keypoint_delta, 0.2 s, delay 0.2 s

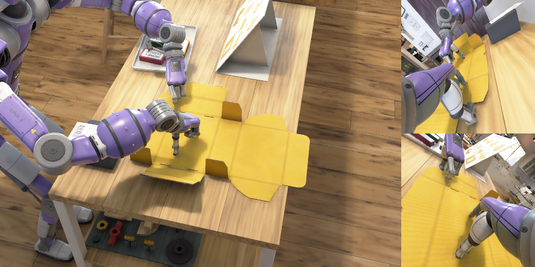R -36 1072 988, 5 100 -3, 60 -1 80, 59, tips 13 -5 125, 14 94 127, 6 43 69, -10 41 61. L -80 1085 1190, 3 98 -20, -14 21 97, 30, tips 16 -16 107, 16 -78 108, 6 -43 75, -10 -41 66. Base. Camera 1088, 1 72 69, 100 -1 0

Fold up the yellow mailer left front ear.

R499510498509499514488500486t502514502i501489501m500500496r500501496 L499490495500499495499501504t501499499m500500500r500500500 B500500500
